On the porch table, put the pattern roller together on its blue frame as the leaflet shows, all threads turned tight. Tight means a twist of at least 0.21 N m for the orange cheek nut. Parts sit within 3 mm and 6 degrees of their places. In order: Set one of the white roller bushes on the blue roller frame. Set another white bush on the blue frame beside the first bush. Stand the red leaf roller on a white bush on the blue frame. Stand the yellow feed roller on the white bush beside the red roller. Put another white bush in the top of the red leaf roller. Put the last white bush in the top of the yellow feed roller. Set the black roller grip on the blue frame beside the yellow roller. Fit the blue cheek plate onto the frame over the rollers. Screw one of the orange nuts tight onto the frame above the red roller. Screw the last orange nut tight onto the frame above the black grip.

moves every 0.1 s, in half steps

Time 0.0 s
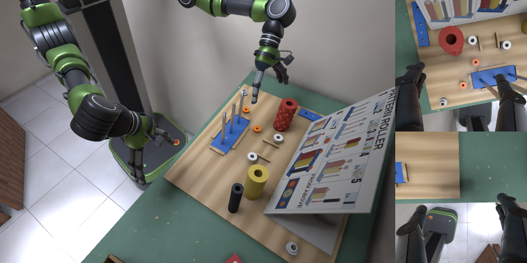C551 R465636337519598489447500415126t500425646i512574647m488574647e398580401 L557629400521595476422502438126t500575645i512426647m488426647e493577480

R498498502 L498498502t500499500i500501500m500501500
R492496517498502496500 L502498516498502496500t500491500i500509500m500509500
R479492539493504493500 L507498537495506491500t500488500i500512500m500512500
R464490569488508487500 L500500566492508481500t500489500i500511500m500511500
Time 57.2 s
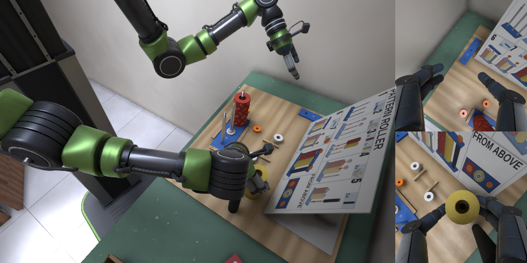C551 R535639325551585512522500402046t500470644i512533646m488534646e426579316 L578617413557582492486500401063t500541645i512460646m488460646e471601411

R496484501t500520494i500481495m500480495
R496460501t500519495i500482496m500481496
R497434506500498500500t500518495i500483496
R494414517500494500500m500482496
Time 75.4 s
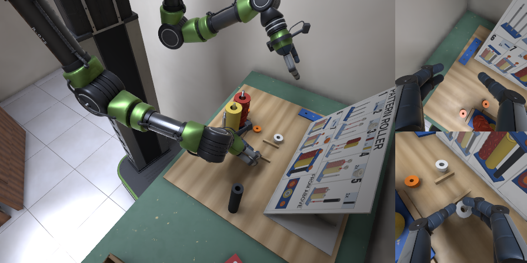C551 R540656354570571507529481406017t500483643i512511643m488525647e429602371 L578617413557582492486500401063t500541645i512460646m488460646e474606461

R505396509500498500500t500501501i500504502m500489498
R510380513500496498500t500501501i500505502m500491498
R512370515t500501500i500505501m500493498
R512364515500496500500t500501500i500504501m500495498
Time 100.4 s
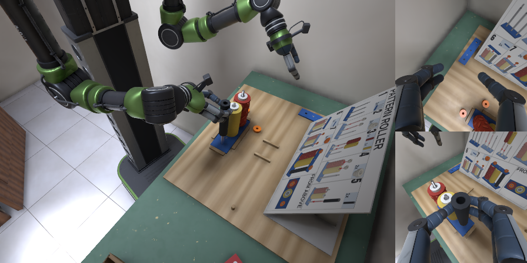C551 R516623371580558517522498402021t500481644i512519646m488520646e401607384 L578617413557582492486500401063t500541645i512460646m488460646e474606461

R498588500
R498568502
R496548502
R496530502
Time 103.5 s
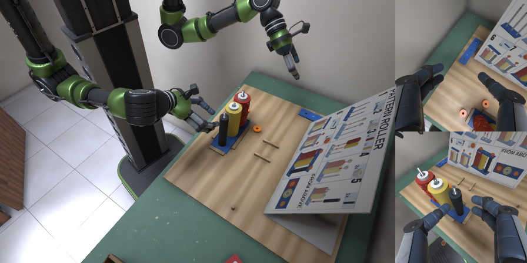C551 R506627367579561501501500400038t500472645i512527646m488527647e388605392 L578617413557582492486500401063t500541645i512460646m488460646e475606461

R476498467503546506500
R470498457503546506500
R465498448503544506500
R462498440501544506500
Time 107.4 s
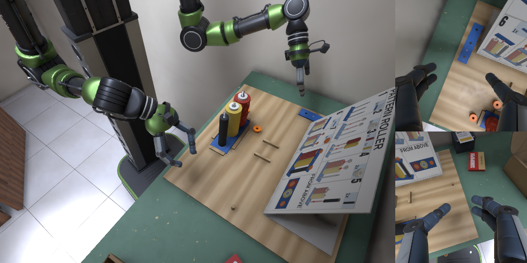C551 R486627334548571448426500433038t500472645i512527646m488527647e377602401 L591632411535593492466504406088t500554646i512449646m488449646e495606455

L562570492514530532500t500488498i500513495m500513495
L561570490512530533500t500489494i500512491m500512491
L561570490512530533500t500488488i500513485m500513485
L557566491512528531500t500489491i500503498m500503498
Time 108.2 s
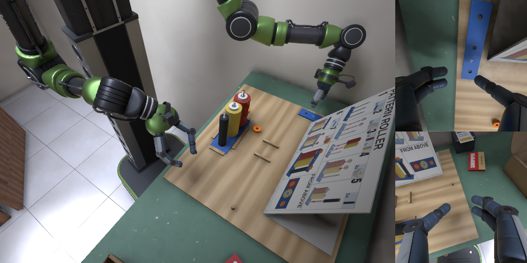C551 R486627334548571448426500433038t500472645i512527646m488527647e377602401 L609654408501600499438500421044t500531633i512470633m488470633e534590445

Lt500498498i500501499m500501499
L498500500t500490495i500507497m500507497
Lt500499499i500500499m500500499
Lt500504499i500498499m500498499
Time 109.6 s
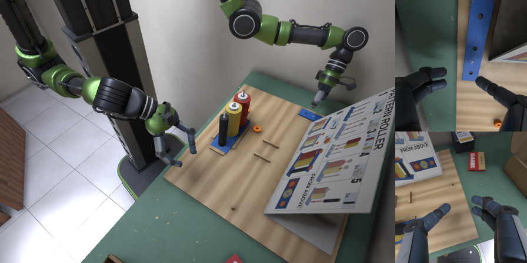C551 R486627334548571448426500433038t500472645i512527646m488527647e377602401 L609655408500600500438500422047t500533630i512469631m488469631e537588444

L481534476
L476548469
L480548472
L486544482
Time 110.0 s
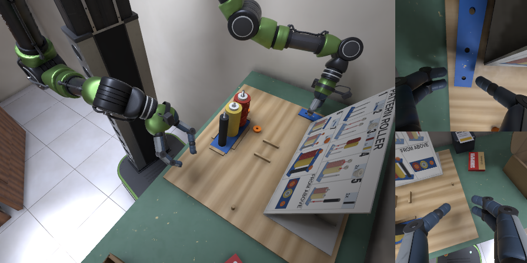C551 R486627334548571448426500433038t500472645i512527646m488527647e377602401 L606662404500600500438500422047t500533630i512469631m488469631e536589442

L491536491
L496524499
hold
hold
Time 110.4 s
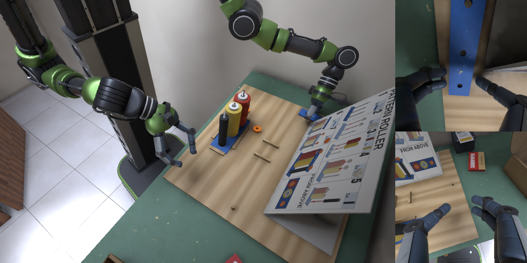C551 R486627334548571448426500433038t500472645i512527646m488527647e377602401 L605667402500600500438500422047t500533630i512469631m488469631e537588441

Lt500496500i500505500m500505500
Lt500495500
Lt500495500i500505500m500505500
Lt500495500i500505500m500505500
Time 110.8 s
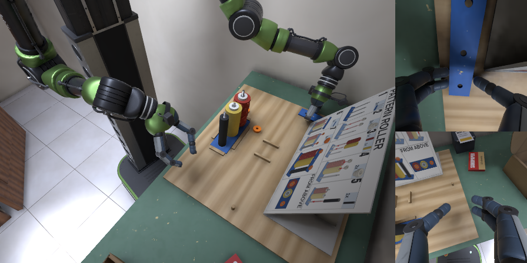C551 R486627334548571448426500433038t500472645i512527646m488527647e377602401 L605667402500600500438500422038t500529630i512473631m488473631e537588441

Lt500495500i500505500m500505500
Lt500495500i500500499m500505500
Lt500496498i500503498m500503498
Lt500497498
Lt500496498i500505499m500504498
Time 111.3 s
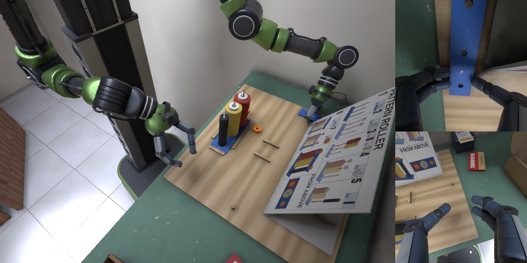C551 R486627334548571448426500433038t500472645i512527646m488527647e377602401 L605667403500600500438500422031t500524628i512476630m488476630e537588441

Li500504500
L498498500
Lt500499500
L496498499t500498500
L496496499
R498498500 Lt500496499i500504499m500504499
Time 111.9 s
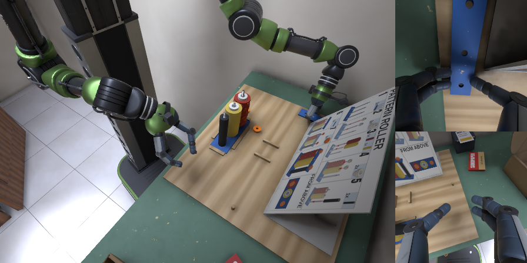C551 R486627334548571448426500433038t500472645i512527646m488527647e377602401 L605667402500600500438500422029t500523629i512477631m488477630e537588441

L498494500t500495498i500505498m500505499
L498494500
L498492500t500494497i500506498m500506498
Lt500493497
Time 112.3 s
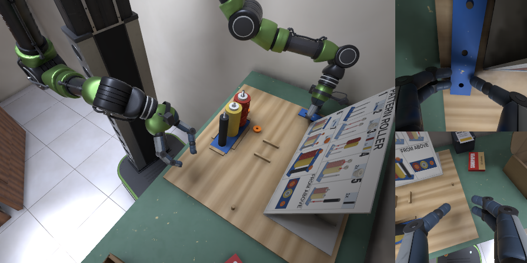C551 R486627334548571448426500433038t500472645i512527646m488527647e377602401 L605666402500600500438500422029t500523629i512477631m488477631e537588441

Li500507497
Lt500492496m500507497
L498496500
Lt500490495i500508496m500508497
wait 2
R512494484 Lt500489494i500509496m500509496
R530488466
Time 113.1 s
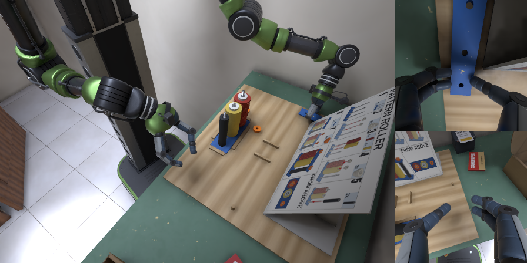C551 R487627334548571448426500433038t500472645i512527646m488527647e378602401 L605666402500600500438500422029t500523629i512477631m488477631e537588441

R551480441 Lt500488493i500510495m500510496
R565476427 L498498500
R574470416 Lt500487493i500511495m500511496
R576468414
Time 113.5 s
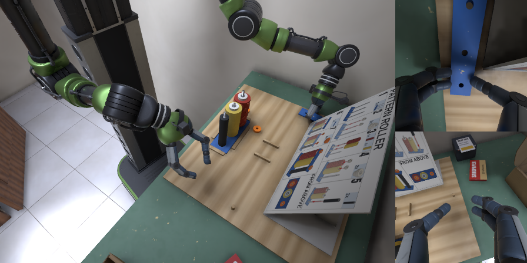C551 R497623322548571448426500433038t500472645i512527646m488527647e392606391 L605666402500600500438500422029t500523628i512477631m488477631e536588441

R574468416 Lt500486492i500512494
R569470423
R556474436 Lt500485491i500513494m500512495
R540480451
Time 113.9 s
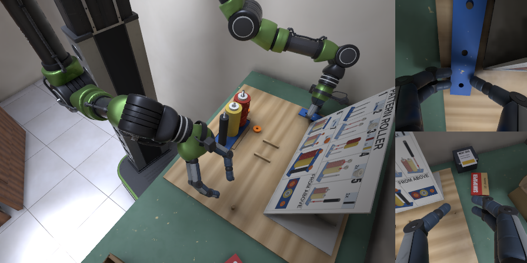C551 R510619308548571448426500433038t500472645i512527646m488527647e407606379 L605666402500600500438500422029t500523628i512477631m488477631e536588441

R523488471 L496492501t500484491i500514494m500513495
R508494487 L496488501
L496484501t500483490i500515493m500514494
L498480500
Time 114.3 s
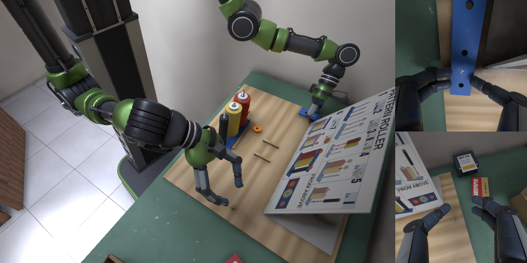C551 R513617304547571448426500433038t500472645i512527646m488527647e411606375 L605665402500600500438500422029t500523628i512477631m488477631e536589442

L498474500t500482489m500515493
L498472502
L505472509t500481488i500516492m500516493
L511474521
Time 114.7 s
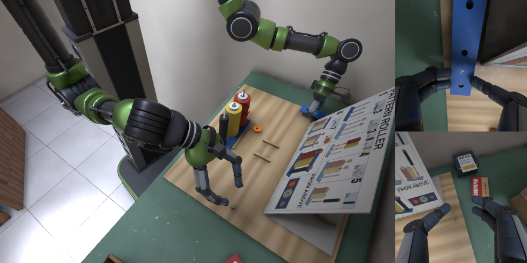C551 R513617304548571448426500433038t500472645i512527646m488527647e411606375 L606661403500600500438500422029t500523628i512477631m488477631e535589442

L515472526500498500500
L511468527500496500500
L494454519502488502500
L475438511505478505500
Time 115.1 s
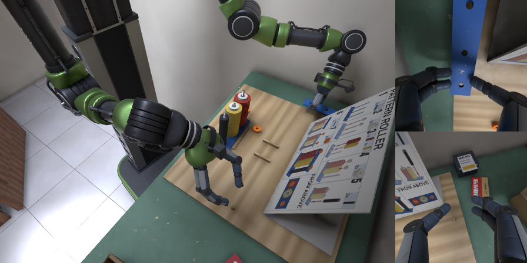C551 R513617304548571448426500433038t500472645i512527646m488527647e411606375 L608655407500600500440500420029t500523628i512477631m488477631e536589444

L456416504507468507500
L441402499509460509500
L427396493509458509500
L412400487507460509500
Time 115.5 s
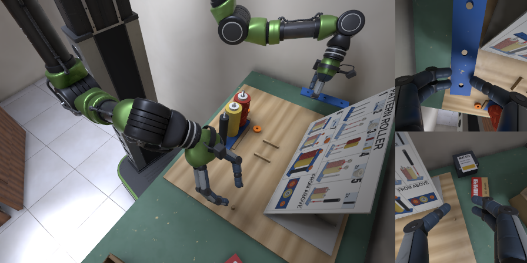C551 R513617304548571448426500433038t500472645i512527646m488527647e411606375 L599640407495600505458502409028t500523628i512477631m488477631e527595445

L396418477503472506500
L381440467500482502500
L372464458498494500500
L367480452496504499500
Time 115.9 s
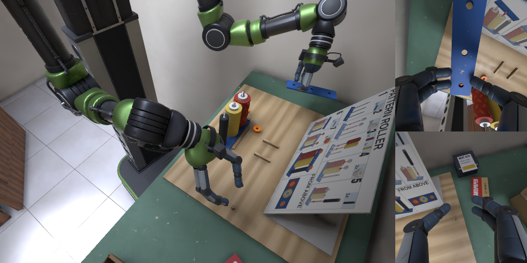C551 R513617304547571448426500433038t500472645i512527646m488527647e411606375 L580629402492600505471502404028t500523628i512477631m488477631e513601446

L367490450493514493500
L373494452491520489500
L398494461490528483500
L430494473491534479500
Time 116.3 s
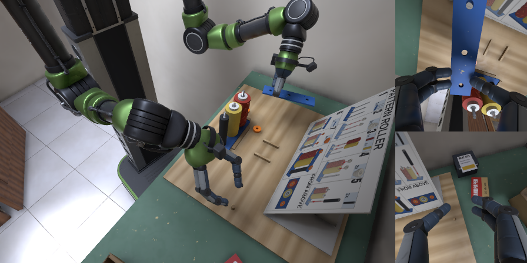C551 R513617304548571448426500433038t500472645i512527646m488527647e411606375 L559627394499600501461500408028t500523628i512477631m488477631e497605450

L462496483491540477500
L480496488491542475500
L489498493491542475500
L491498493491540473500
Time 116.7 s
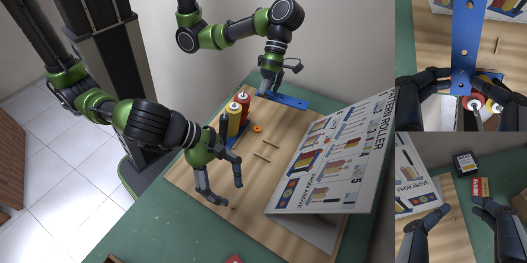C551 R513617304548571448426500433038t500472645i512527646m488527647e411606375 L554627391513599494440503420028t500523628i512477631m488477631e492606452

L493500495491540473500
L493500495491538473500
L497502494491538473500
L497506494490538471500
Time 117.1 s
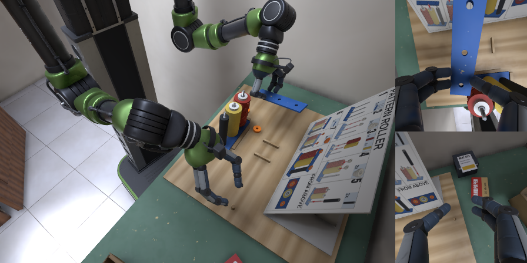C551 R513617304548571448426500433038t500472645i512527646m488527647e411606375 L554627390526595484424510436028t500523628i512477631m488477631e487607455

L499508492490538471500
L499508494490538471500
L499508494488538471500
L499506492488538471500
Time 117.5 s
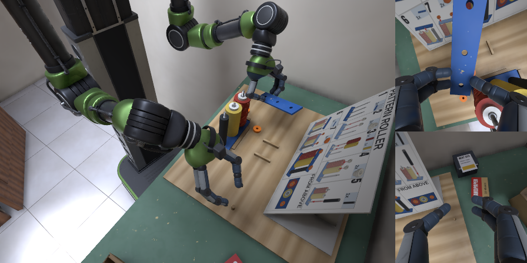C551 R513617304548571448426500433038t500472645i512527646m488527647e411606375 L554628388537588471414521454028t500523628i512477631m488477631e482607458

L496498486492540471500
L494488483496540470500
L491482477498538470500
L489478473498538470500
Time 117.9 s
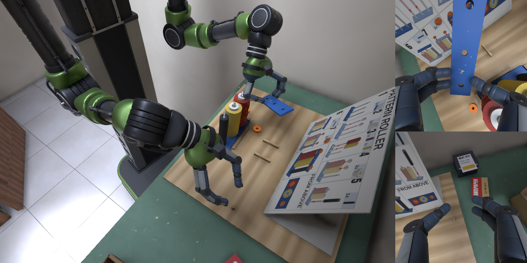C551 R513617304548571448426500433038t500472645i512527646m488527647e411606375 L554627385543580458410535474028t500523628i512477631m488477631e480607460

L484476472498538468500
L476474471498536468500
L453472466494534467500
L433470462491532465500i500517491
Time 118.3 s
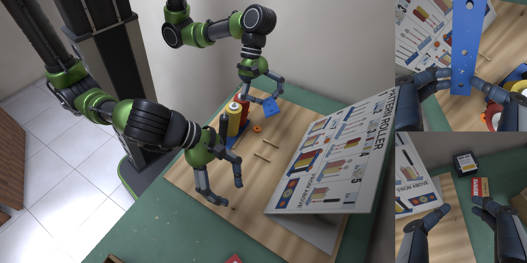C551 R513617304548571448426500433038t500472645i512527646m488527647e411606375 L550623379547570447415552493028t500523628i512477631m488477631e478606463

L431474464494534467500
L444478473496536472500
L468486484498526482500
hold
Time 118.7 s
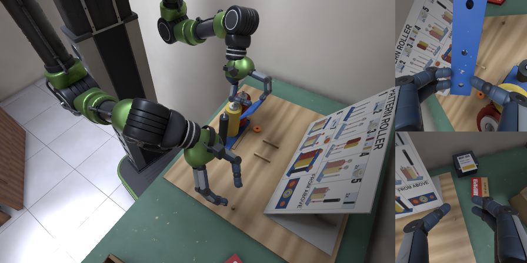C551 R513617304548571448426500433038t500472645i512527646m488527647e411606375 L540619374547560435425566507028t500523628i512477631m488477631e474606468

L496498499
L498500500500502500500
hold
hold
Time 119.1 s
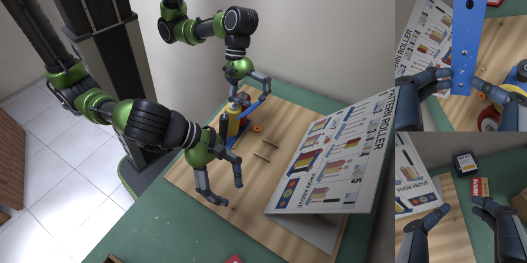C551 R513617304548571448426500433038t500472645i512527646m488527647e411606375 L540619373546560434426567508028t500523628i512477631m488477631e474606468

hold
hold
L500498502
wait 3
L491494495501514492500
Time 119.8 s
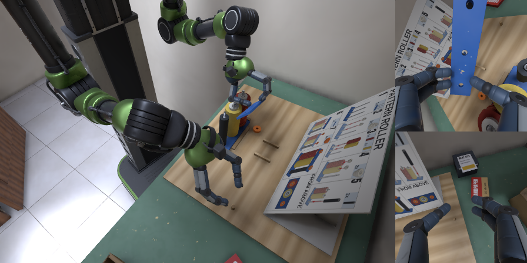C551 R513617304548571448426500433038t500472645i512527646m488527647e411606375 L540619373546560434426567508028t500523628i512477631m488477631e474606468

L483490490502530486500
L478486485501540480500
L476486483501544480500
L476486483501544478500
